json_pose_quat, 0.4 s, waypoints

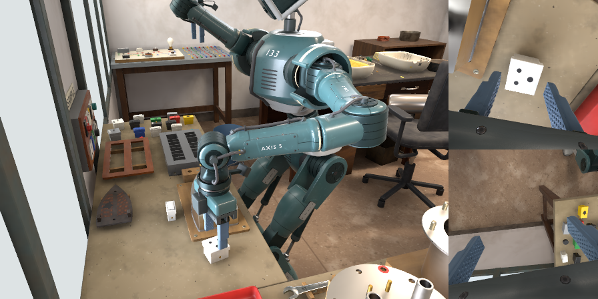R 164 -571 336, 0 0 -100, 0 100 0, 110. L 456 438 63, 0 0 -100, -10 99 0, 57. Base. Camera 649 979 560, -33 -83 -45, -93 37 0
{"right": {"position": [0.164, -0.571, 0.336], "rotation": [0.000, 0.000, -1.000, 0.000], "gripper": 0.110}, "left": {"position": [0.456, 0.438, 0.063], "rotation": [0.003, 0.052, -0.999, 0.001], "gripper": 0.057}, "base": [0.000, 0.000, 0.000]}

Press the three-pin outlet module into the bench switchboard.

{"left": {"position": [0.456, 0.437, 0.040]}}
